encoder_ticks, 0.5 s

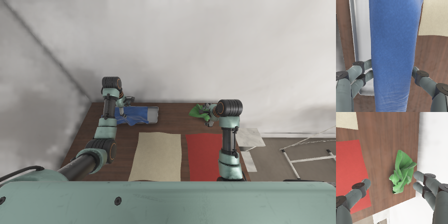R joints 4 1 123 4 -101 1, 503 -221 991, 42 5 -91, 91 0 42, 80, tips 0 -49 146, 12 48 147, -12 48 147. L joints 29 6 83 5 -112 -1, 568 286 943, 0 0 -100, -100 0 0, 65, tips 0 42 145, 12 -40 147, -12 -39 147. Torso joints 807. Base. Head 0 55. Camera 139 13 1558, 57 -1 -82, 0 -100 1
2090,2063,3449,2098,897,2063,80,0,-49,146,12,48,147,-12,48,147,2381,2113,2989,2105,779,2037,65,0,42,145,12,-40,147,-12,-39,147,807,0,0,2048,2049,2673

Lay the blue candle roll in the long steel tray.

2090,2062,3450,2096,896,2062,80,0,-49,146,12,48,147,-12,48,147,2397,2109,2968,2100,785,2036,50,0,33,144,12,-33,146,-12,-33,146,808,0,0,2048,2049,2673
